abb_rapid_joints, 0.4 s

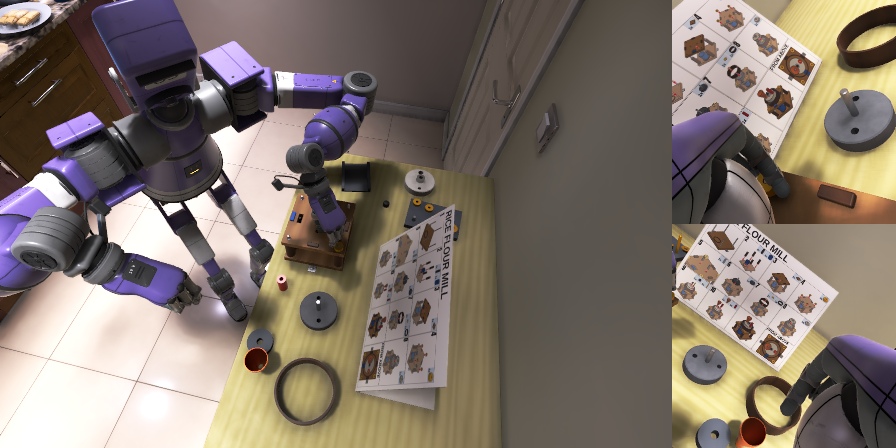R joints 137 69 -79 114 102 -77 12, 458 -216 1163, 0 0 -100, 80 61 0, 28, tips 15 17 124, 15 76 125, 6 44 74, -10 40 66. L joints 107 58 -82 134 51 -80 71, 454 144 974, 0 1 -100, -99 12 0, 22, tips 15 -19 124, 16 -70 125, 6 -44 74, -10 -40 66. Torso joints 421. Base. Camera 831 -182 1786, -40 38 -83, 67 74 1
T_ROB_R: MoveAbsJ [136.6,68.8,-79.2,114.2,101.9,-77.1,12.2], vmax, fine, tool0;
T_ROB_R: g_MoveTo 27.9;
T_ROB_R: Set_thumb [14.9,17.2,124.3];
T_ROB_R: Set_index [15.2,76.4,125.3];
T_ROB_R: Set_middle [6.3,43.8,73.9];
T_ROB_R: Set_ring [-9.8,40.4,65.8];
T_ROB_L: MoveAbsJ [107.2,58.1,-82.4,134.5,51.2,-80.4,71.1], vmax, fine, tool0;
T_ROB_L: g_MoveTo 22.2;
T_ROB_L: Set_thumb [14.9,-19.5,124.1];
T_ROB_L: Set_index [16.0,-69.7,124.6];
T_ROB_L: Set_middle [6.4,-43.6,74.2];
T_ROB_L: Set_ring [-9.9,-40.0,65.5];
Set_torso [421.0];
Set_base [0.0,0.0,0.0];

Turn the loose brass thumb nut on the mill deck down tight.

T_ROB_R: MoveAbsJ [136.5,68.7,-79.3,114.1,101.8,-77.0,12.1], vmax, fine, tool0;
T_ROB_R: Set_thumb [15.0,17.1,124.3];
T_ROB_R: Set_middle [6.3,43.8,73.6];
T_ROB_R: Set_ring [-9.8,40.4,65.9];
T_ROB_L: MoveAbsJ [108.4,60.6,-83.8,134.6,51.8,-78.5,70.0], vmax, fine, tool0;
T_ROB_L: g_MoveTo 26.2;
T_ROB_L: Set_thumb [14.9,-19.4,124.0];
T_ROB_L: Set_index [14.0,-77.8,125.4];
T_ROB_L: Set_middle [6.3,-43.6,73.6];
T_ROB_L: Set_ring [-10.2,-40.3,65.3];
Set_base [0.1,0.1,0.0];
